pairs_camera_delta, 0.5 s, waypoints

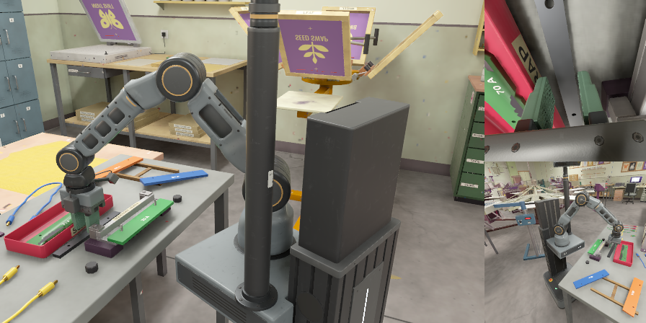R -406 163 1068, 0 93 37, 93 14 -34, 31. Base. Camera 586, 1 -93 -37

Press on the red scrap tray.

position x=-9 y=+0 z=+4 | base forward=+0 left=+0 turn_left=+0.0
